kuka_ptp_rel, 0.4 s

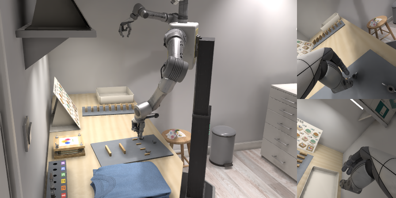R joints 52 95 -31 131 83 -71 46, 550 -365 552, 0 -1 -100, 99 17 0, 22, tips 15 32 134, 26 70 136, 7 70 135, -11 43 71. L joints -23 78 -47 123 47 -10 -22, 229 379 37, 0 0 -100, -50 86 0, 5, tips 16 -35 134, 17 -66 136, 7 -47 80, -11 -44 72. Torso joints 905. Base. Camera -171 1937 772, 21 -93 -30, -97 -23 2

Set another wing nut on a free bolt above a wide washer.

R: GRIP(21.7)
L: PTP_REL {A1 0.97, A2 -0.86, A3 -1.03, A4 -1.13, A5 0.28, A6 0.15, A7 -0.59}
